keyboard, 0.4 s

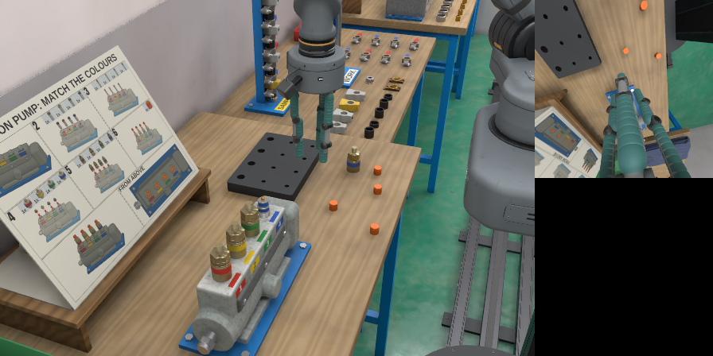R 72 583 965, -1 100 0, 100 1 6, 41. Base. Camera 1512, -2 56 83, 100 3 0

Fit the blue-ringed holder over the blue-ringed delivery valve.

> d45 f36 w76 q16
